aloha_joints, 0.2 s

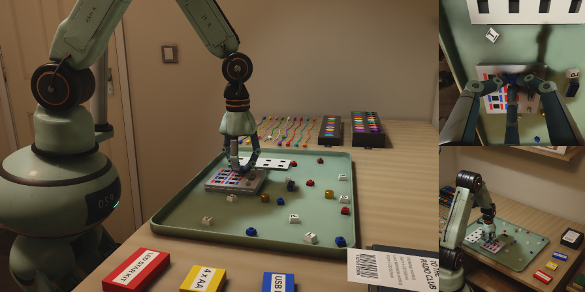R joints -14 22 118 -5 31 47, 393 101 40, 1 0 -100, 87 -49 1, 12, tips 0 -16 146, 14 9 147, -8 5 143. Torso joints 258. Base. Camera 644 -768 352, -32 91 -27, 95 32 -4
[-0.244, 0.378, 2.066, -0.082, 0.546, 0.827, 0.08, 0.000, -0.016, 0.146, 0.014, 0.009, 0.147, -0.008, 0.005, 0.143, 0.258, 0.000, 0.000, 0.000]

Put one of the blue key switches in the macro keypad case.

[-0.244, 0.378, 2.066, -0.082, 0.546, 0.827, 0.18, 0.000, -0.022, 0.147, 0.019, 0.011, 0.147, -0.017, 0.010, 0.145, 0.258, 0.000, 0.000, 0.000]
